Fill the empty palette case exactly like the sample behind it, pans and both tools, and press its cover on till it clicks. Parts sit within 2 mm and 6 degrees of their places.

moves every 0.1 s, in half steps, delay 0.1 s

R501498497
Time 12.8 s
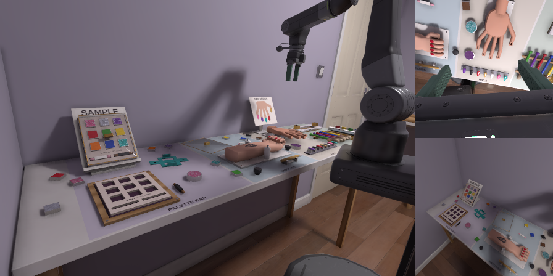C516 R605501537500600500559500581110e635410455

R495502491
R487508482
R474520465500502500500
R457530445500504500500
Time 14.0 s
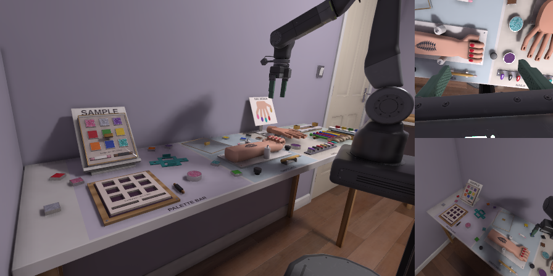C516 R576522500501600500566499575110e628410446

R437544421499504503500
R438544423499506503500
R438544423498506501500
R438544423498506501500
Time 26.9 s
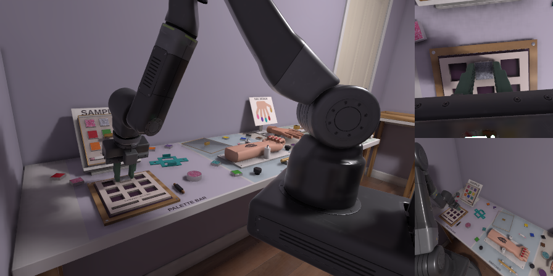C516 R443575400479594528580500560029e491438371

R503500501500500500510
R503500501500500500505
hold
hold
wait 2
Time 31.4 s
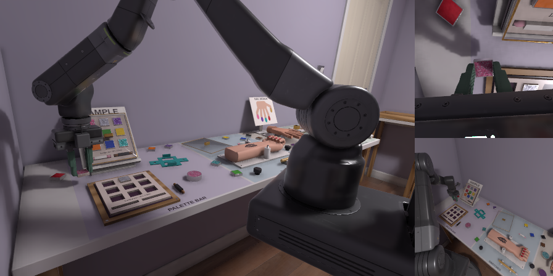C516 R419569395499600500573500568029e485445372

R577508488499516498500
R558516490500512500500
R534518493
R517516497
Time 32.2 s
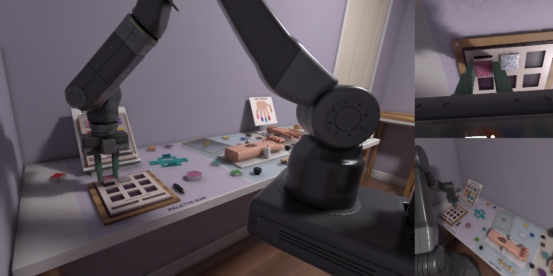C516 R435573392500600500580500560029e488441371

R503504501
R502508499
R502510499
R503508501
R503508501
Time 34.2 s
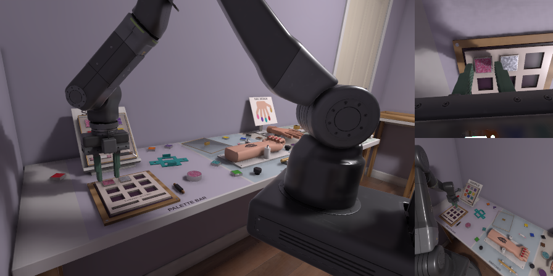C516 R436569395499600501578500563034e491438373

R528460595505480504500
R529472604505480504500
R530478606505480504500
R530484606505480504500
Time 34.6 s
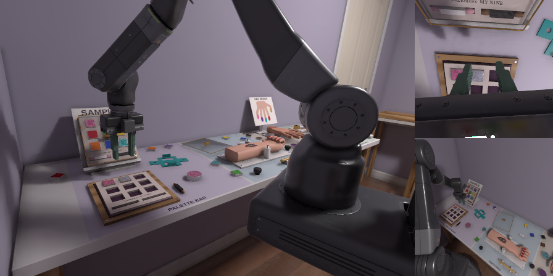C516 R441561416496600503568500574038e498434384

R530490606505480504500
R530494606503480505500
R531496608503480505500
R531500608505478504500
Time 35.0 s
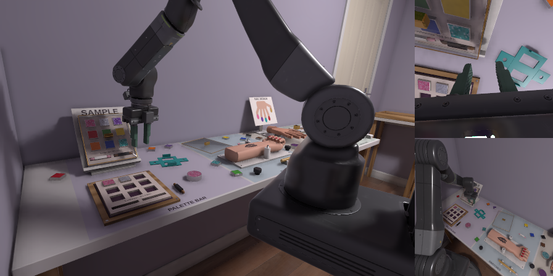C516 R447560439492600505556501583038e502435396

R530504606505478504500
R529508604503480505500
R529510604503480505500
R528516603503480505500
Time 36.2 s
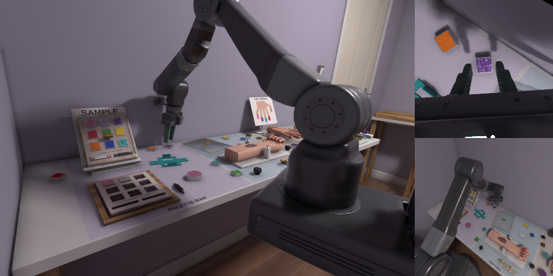C516 R460572488483598505528500596038e505451426

hold
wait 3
R498500497
hold
hold
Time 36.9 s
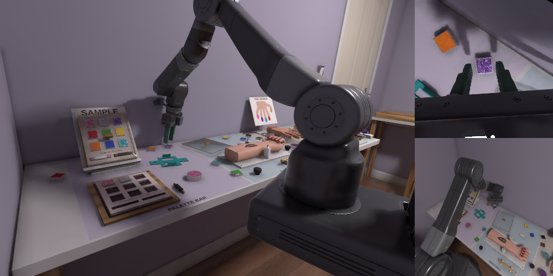C516 R459572488483598505528500596038e505451426

hold
R501510497
R501522497
R501524497500498500500
R502516499
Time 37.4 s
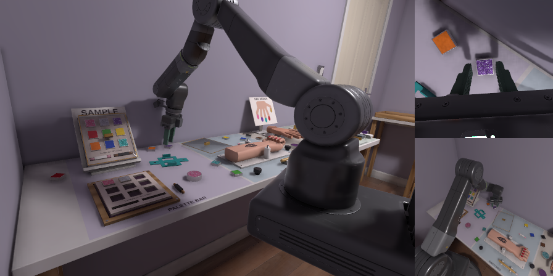C516 R459575488483598505528500596038e504454427

R502508499
R502504499
hold
R501500497500500500487
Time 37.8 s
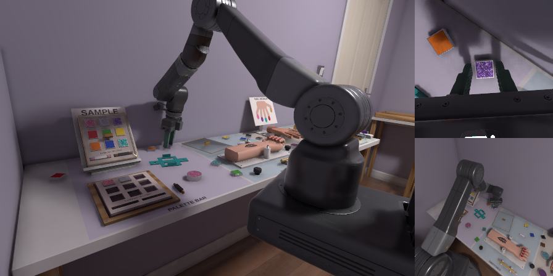C516 R460578488483598505527500596038e503455427

R501498497
hold
hold
hold
hold
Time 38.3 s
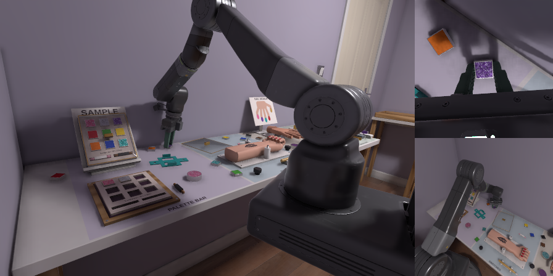C516 R460578487483598505527500596029e503455427

R502490499500502500494
R501474497
R498454482500508500500
R496440455500516500500
R495438430502520499500
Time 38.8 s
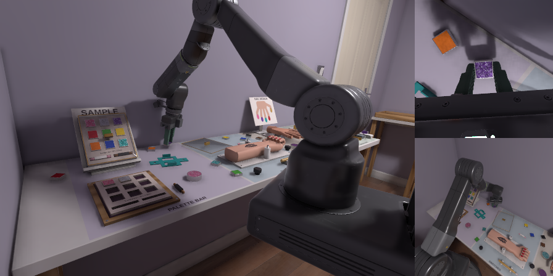C516 R459571485483598505532500595029e505448422

R492450411502522499500
R489466399500522500500
R489478394498524501500
R491484393498524501500
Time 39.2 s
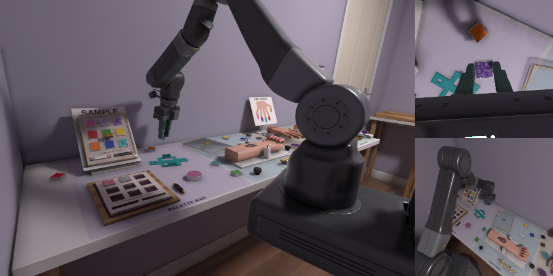C516 R457561465484598509547499588029e506436407

R492490392500524500500
R492496392499522498500
R490500391499522498500
R490504391498524501500
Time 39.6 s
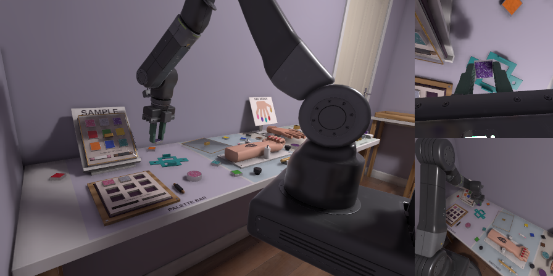C516 R455560442487598511562499578029e506430393

R491510393498524501500
R492516395500524500500
R492524399500524500500
R495530412498518501500
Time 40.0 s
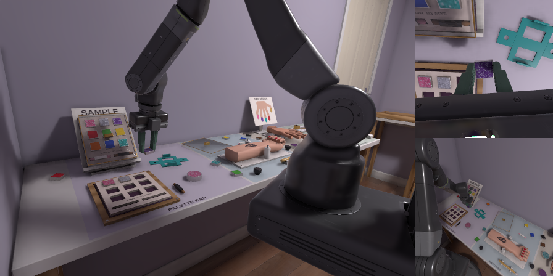C516 R453563419489598514575499566029e502429380

R496536432498512501500
R496534455
R501528478
R501518494
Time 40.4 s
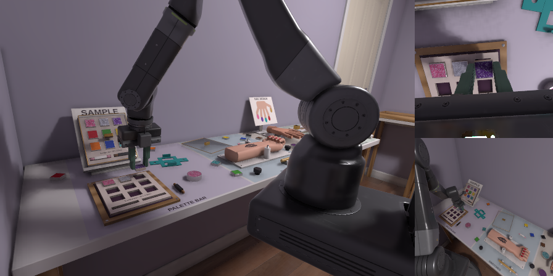C516 R452570406490598514580500560029e497433375

R502506499
hold
hold
hold
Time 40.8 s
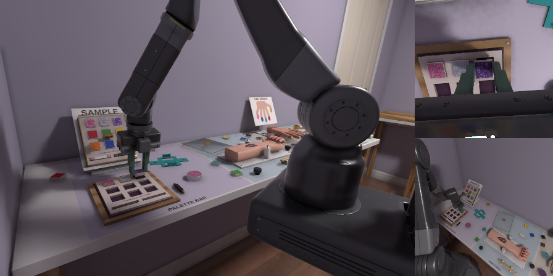C516 R452572405490599514580500560029e496433375

hold
hold
R504498502
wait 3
R504506502
R504510502
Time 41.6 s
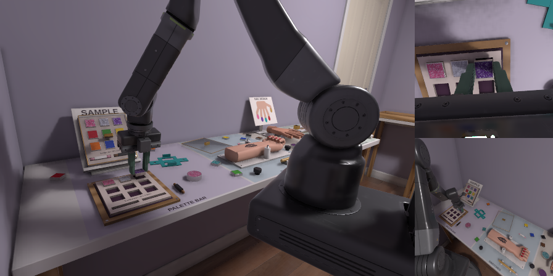C516 R452572406490598514580500560029e496434375

R504512502
R503510501
R503508501
R503506501
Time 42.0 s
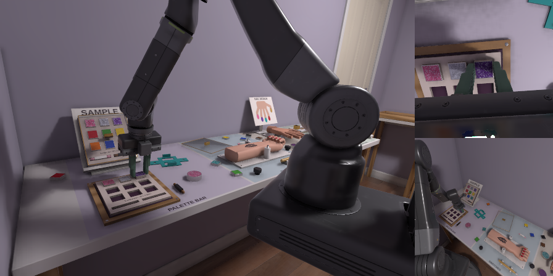C516 R452575406490598514580500560029e494435376

hold
R503500501
hold
hold
R503500501500500500510
R503500501500500500505
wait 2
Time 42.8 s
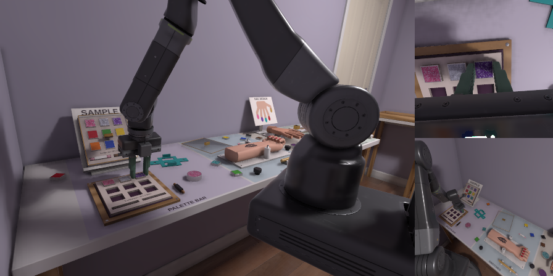C516 R452575406490599514580500560029e494436376

hold
hold
R503492498
R505478492500496500500
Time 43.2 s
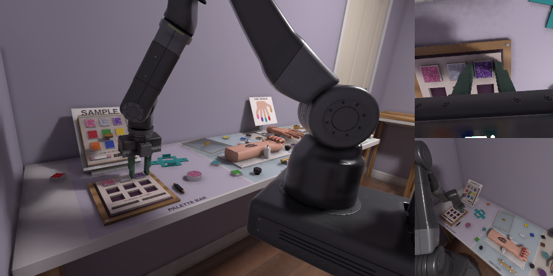C516 R452575406490599514580500560034e494435376

R494464483500488500504
R476454468500476500500
R452458464499466498500
R428468471496464498500
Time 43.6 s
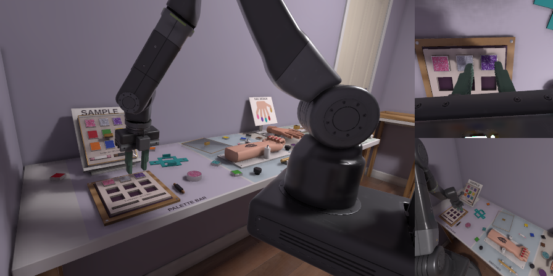C516 R449568401488599512572500570034e499431372

R413482481496462498500
R410490487498462497500
R410496492498462497500
R411500496498462497500
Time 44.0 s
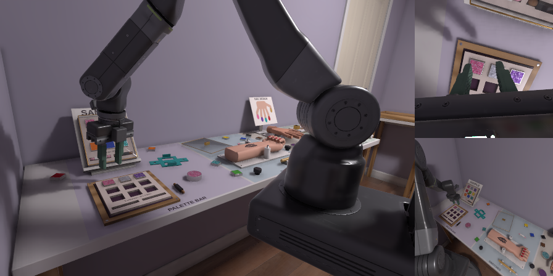C516 R430564397488599507549500587038e492437371

R409502502499462498500
R412506505499462498500
R414510509499462498500
R417514514499464498500
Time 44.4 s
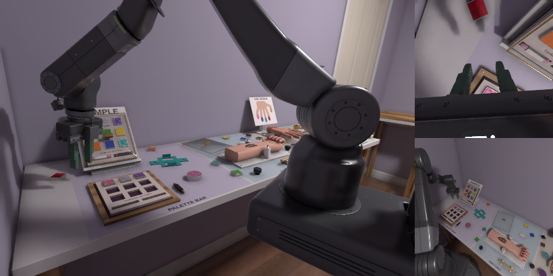C516 R410566397490599503522500598038e481449373

R424518518499468498500
R438522522499476498500
R457520522500486500500
R477516516
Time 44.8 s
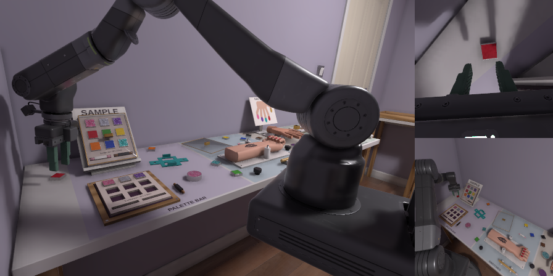C516 R394570401492600500501500600038e472462376

R492510510
R499504506
hold
hold
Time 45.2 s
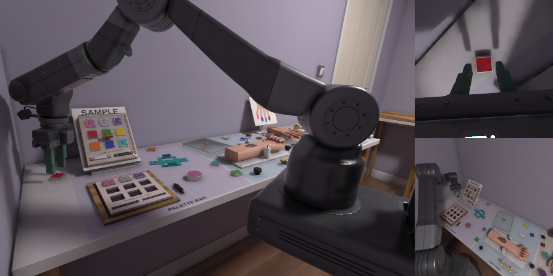C516 R392572403491600500500500600038e471465376

hold
R503510498
R504522500
R504524500
R503516501
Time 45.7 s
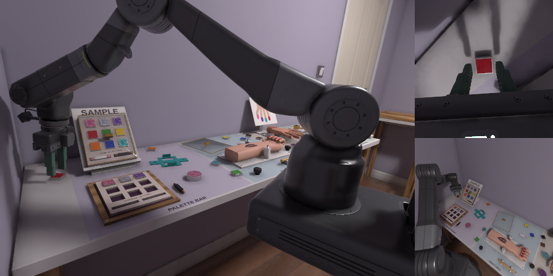C516 R392576403491600500500500600038e470467377

R503508501
R503504501
hold
hold
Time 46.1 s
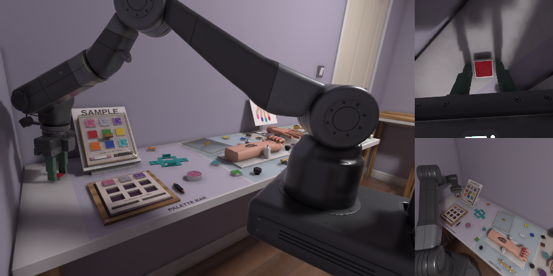C516 R392578403491600500500500600038e470468377

R500496500500500500487
hold
R503498501
hold
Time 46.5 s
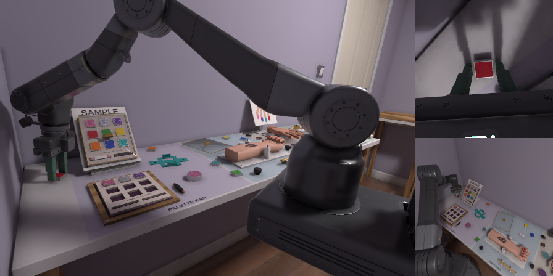C516 R392578403491600500500500600034e470468377

hold
hold
R502496499
R502482499500502500494
R506468499500508500500
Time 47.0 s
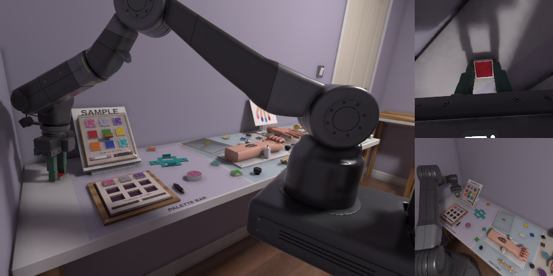C516 R392577403491600500500500600029e470467376

R522456494500518500500
R538450486500528500500
R555454478500536500500
R567468475500538500500
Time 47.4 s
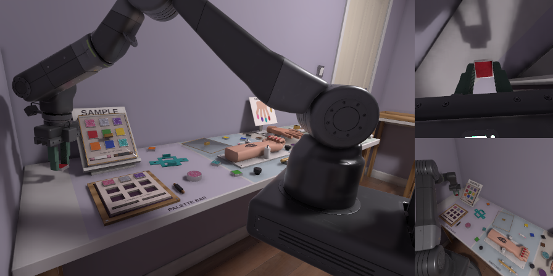C516 R399567400491600502520500598029e476456374

R573480474500538500500
R575486473500538500500
R575490470500538500500
R575496470500536500500
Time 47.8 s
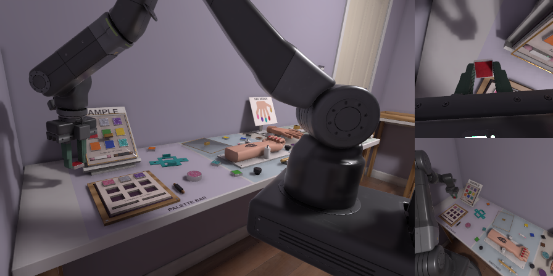C516 R415564394492600504547500588029e485444370

R575500473499536498500
R575504473499538498500
R574510471500538500500
R570514473500536500500
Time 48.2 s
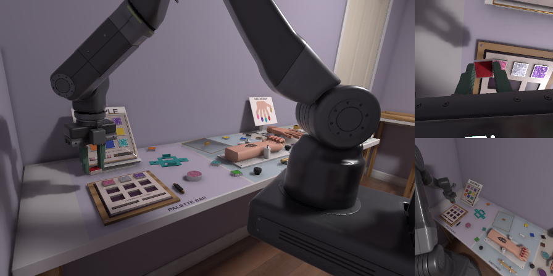C516 R431566388493600507570500572029e492437366

R561520477500528500500
R550524481500520500500
R531524490
R516522495
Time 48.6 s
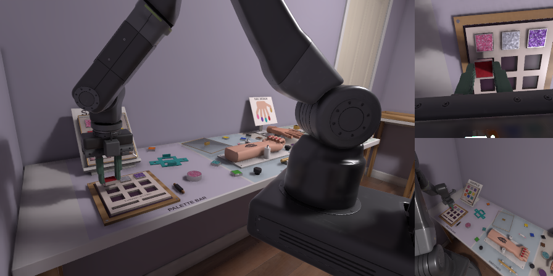C516 R441571384494600508580500560029e493435363

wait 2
R503498501
hold
R503500501
R503504501
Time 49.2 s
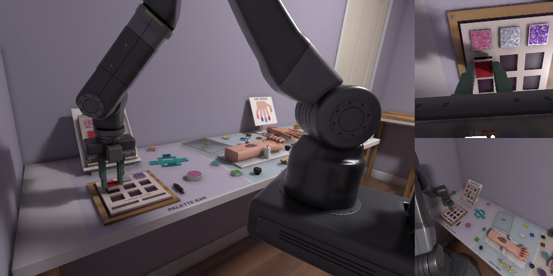C516 R441572384495600507580500560029e492436363

R500508500
R500510500
R503508501
R503506501
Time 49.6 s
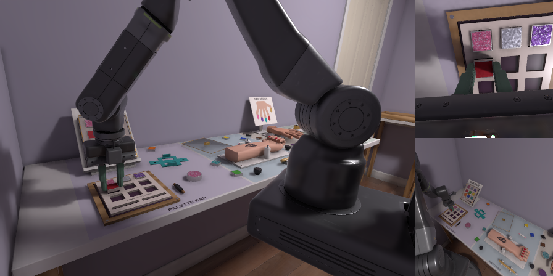C516 R441575384495600507580500560029e490438363

R503506501
hold
hold
R503500501500502500510
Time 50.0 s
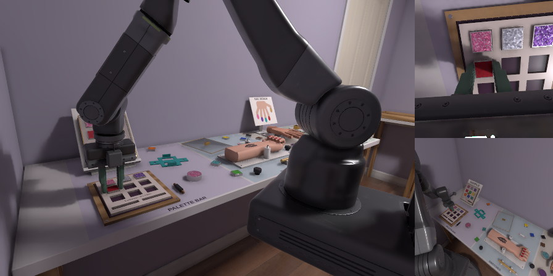C516 R441576384495600507580500560029e490438363

R503500501500502500505
R503500501500500500500
hold
hold
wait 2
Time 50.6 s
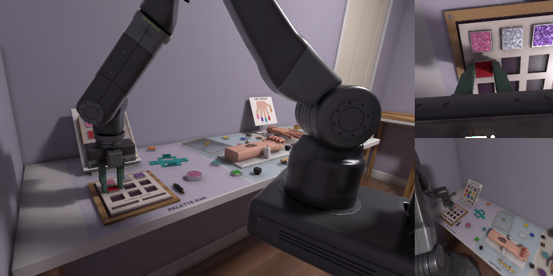C516 R441576384495600507580500560029e490438363

hold
R503496501
R503484501500498500500
R508470502500494500504
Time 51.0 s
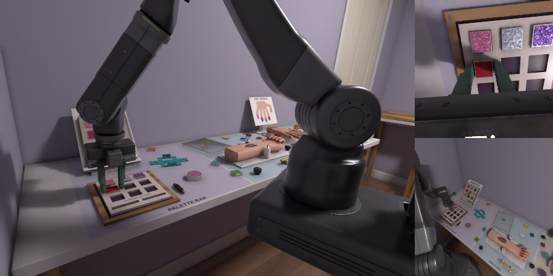C516 R441575384495600507580500560034e491438363

R525456510500482500500
R543448520500472500500
R560454529500468500500
R572466533500464500500
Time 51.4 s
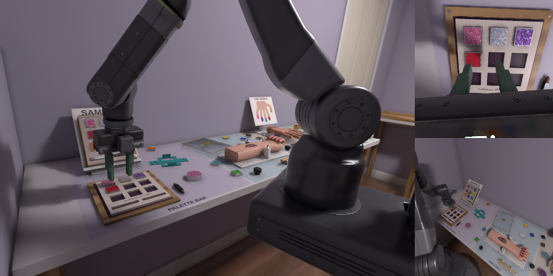C516 R450565388494600506568500573038e501429366

R578476534500464500500
R580480535500464500500
R581486537500464500500
R581490537500464500500
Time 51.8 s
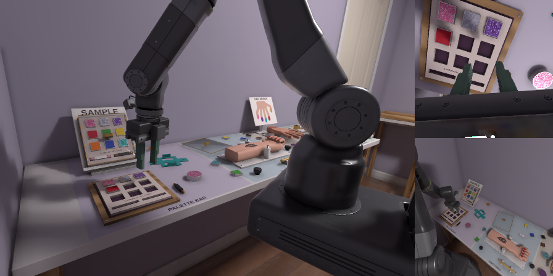C516 R466561395492600504545500589038e511422371

R581492537500464500500
R580494535502464499500
R581496537502464499500
R581498537500464500500
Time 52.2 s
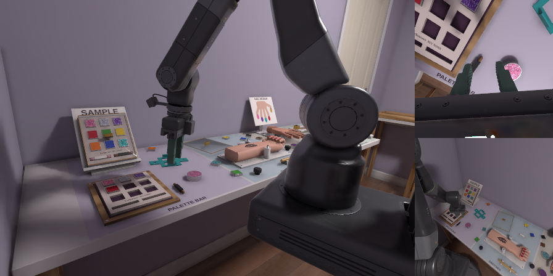C516 R484560404491600502519500598038e520418377

R581502537500462500500
R580504535502462499500
R580506535502464499500
R580508535502464499500
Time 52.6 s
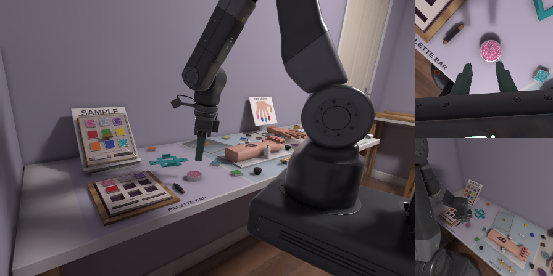C516 R501561412491600499492500600038e527416383

R580512538502464499500
R580516535501462497500
R578520534499464498500
R572524533500466500500
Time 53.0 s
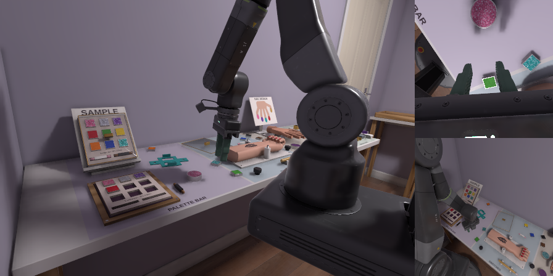C516 R518564420491600496465500594038e531417394

R562530528502478499500
R548534520502490499500
R528530511502496499500
R512524504
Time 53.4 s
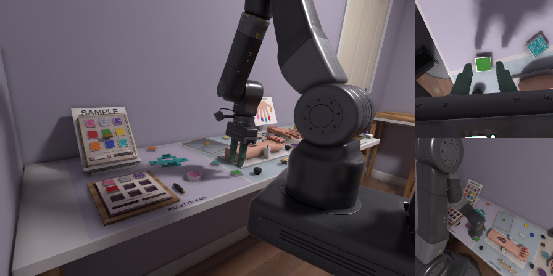C516 R529571425492600496455500590038e531422405

hold
hold
R499500498
hold
